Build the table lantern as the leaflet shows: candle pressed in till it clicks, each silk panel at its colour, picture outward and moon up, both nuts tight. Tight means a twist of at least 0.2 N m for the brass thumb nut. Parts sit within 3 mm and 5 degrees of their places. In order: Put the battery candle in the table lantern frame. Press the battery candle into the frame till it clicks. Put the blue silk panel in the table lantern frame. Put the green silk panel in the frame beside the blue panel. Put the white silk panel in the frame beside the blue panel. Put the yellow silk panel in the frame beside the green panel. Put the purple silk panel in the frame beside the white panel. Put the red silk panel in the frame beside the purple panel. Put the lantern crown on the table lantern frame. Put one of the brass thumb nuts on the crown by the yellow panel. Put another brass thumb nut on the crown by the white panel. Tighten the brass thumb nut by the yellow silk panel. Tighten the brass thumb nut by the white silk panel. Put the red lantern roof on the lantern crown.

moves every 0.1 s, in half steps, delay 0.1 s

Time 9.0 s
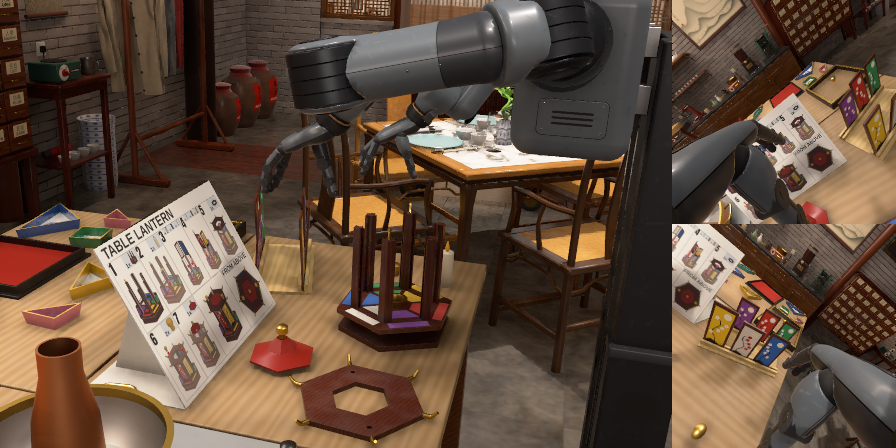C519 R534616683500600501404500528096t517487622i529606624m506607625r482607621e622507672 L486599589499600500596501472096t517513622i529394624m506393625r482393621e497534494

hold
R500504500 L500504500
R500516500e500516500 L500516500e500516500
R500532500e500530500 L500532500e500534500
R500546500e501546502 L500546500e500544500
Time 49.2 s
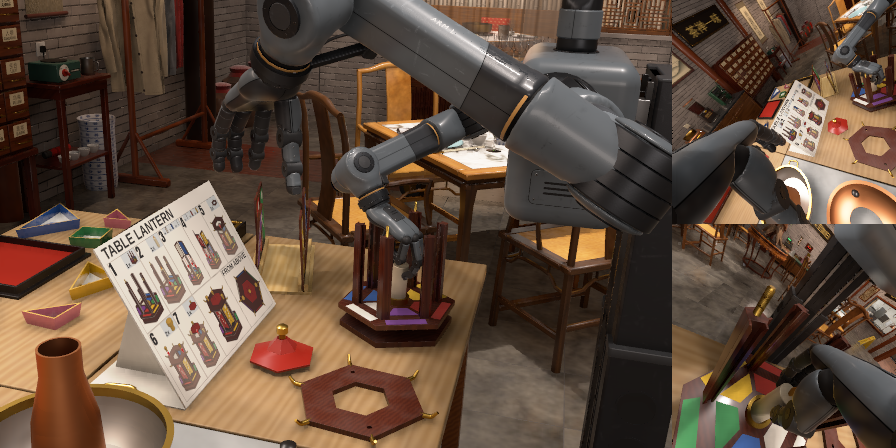C519 R536644602499600499580500439022t516527623i525566624m506566624r486542557e578578666 L480558464500600500556500417096t517513622i529395624m506393624r482393621e570545424

R500504500
R502500499
hold
hold
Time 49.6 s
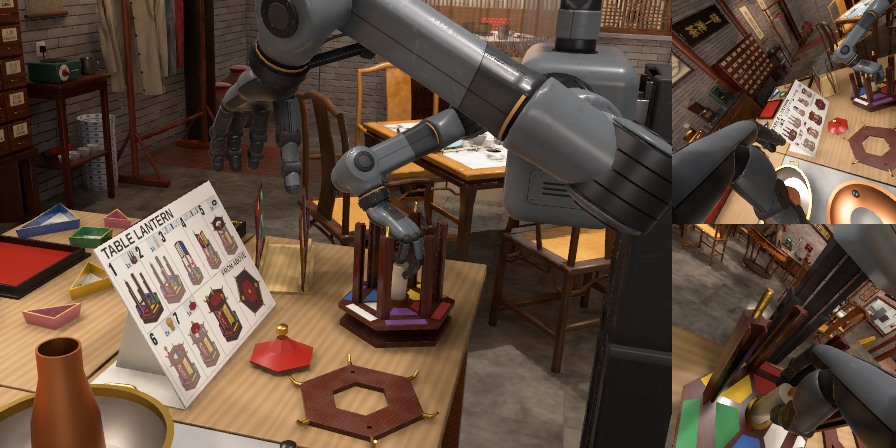C519 R536644602500600499580500439022t516527623i525566624m506566624r486542557e578578667 L480557464500600500556500417096t517513622i529395624m506393624r482393621e569545424

R500494500
R500486500
R500478500
R501474502
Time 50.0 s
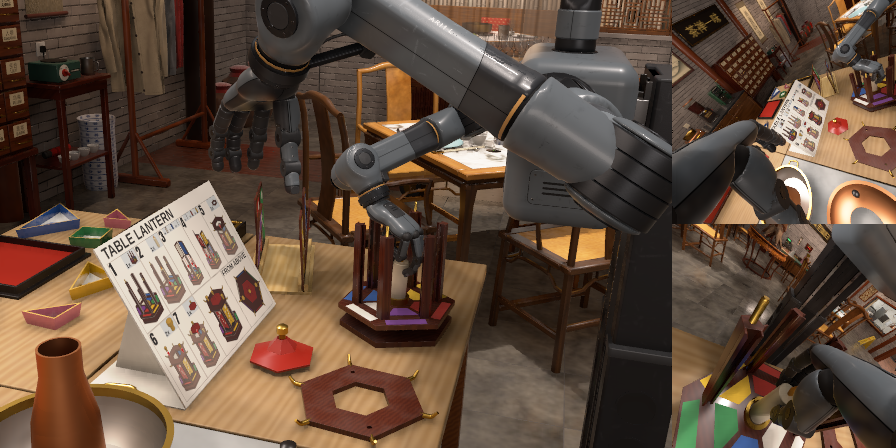C519 R536641602500600499580500439022t516527623i525566625m506566624r486542557e578577667 L480557464500600500556500417096t517513622i529395624m506393624r482393621e569545424

R501472502
R500472500
R499476498
R498484501
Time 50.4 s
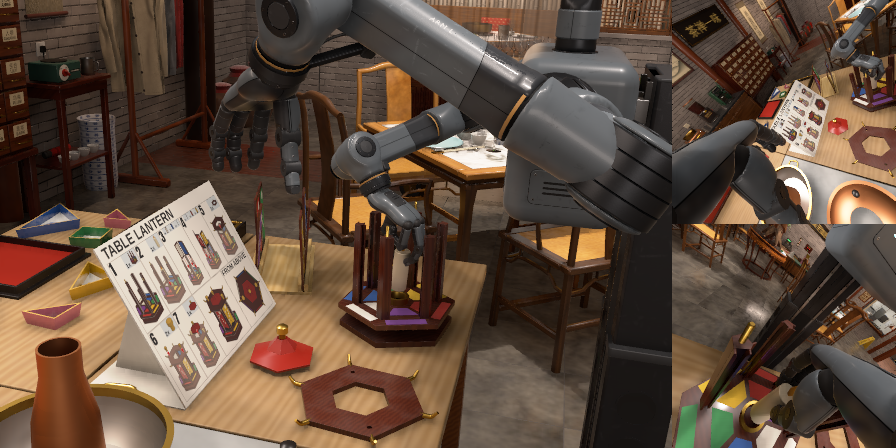C519 R536636602500600499579500439022t516527623i525566625m506566624r486542557e578575668 L480557464500600500556500417096t517513622i529395624m506393624r482393621e569545424

R500492500
hold
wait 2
R500502500
R500504500
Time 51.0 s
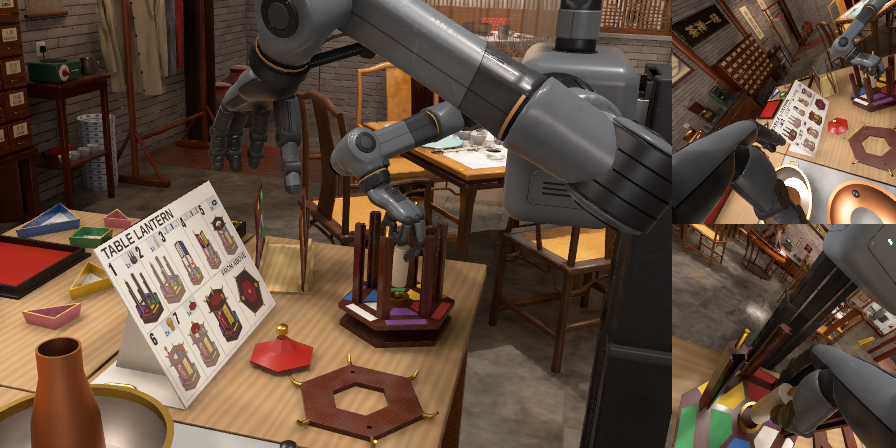C519 R536635602500600499579500439022t516527623i525566625m506566624r486542557e578575668 L480557464500600500556500417096t517513622i529395624m506393624r482393621e569545424

R500508500
R501510502
R501510502502500499500
R500510500
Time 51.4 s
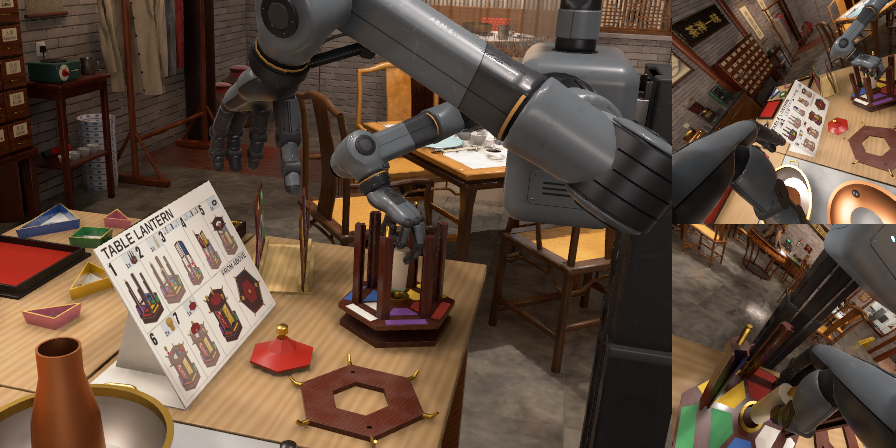C519 R536636602500600499580500439022t516527623i525566625m506566624r486542557e578575668 L480557464500600500556500417096t517513622i529395624m506393624r482393621e569545424

R500512500
R500512500
R500510500
R500510500
